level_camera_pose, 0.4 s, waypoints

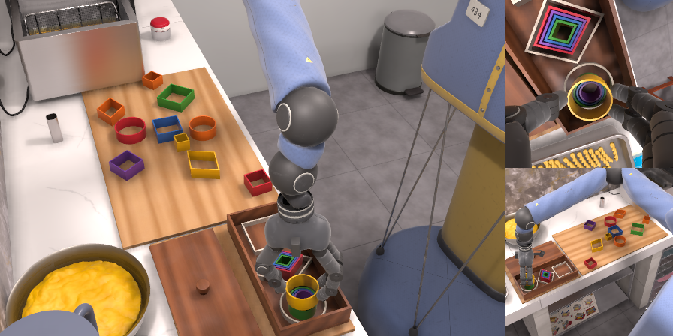R 94 875 659, 10 99 -8, 99 -11 -11, 54, tips 0 -39 177, 15 38 178, -15 38 178. Base. Camera 958, 0 67 75, 100 0 0
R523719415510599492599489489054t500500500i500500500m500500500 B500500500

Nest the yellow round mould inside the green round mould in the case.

R525722414503600499599497489040t500504499i500496499m500496499
